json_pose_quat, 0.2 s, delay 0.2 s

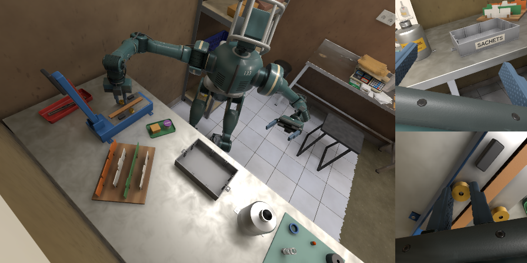R 428 -500 888, 0 0 -100, -37 93 0, 23. L 382 272 946, 75 -66 -6, -62 -66 -42, 110. Base. Camera 982 -134 1585, -59 3 -81, -21 96 19
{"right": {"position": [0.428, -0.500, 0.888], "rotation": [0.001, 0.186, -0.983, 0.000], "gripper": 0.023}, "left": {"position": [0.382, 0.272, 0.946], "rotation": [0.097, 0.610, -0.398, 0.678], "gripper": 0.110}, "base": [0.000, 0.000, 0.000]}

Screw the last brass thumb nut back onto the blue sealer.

{"right": {"rotation": [0.001, 0.453, -0.891, 0.000], "gripper": 0.033}}
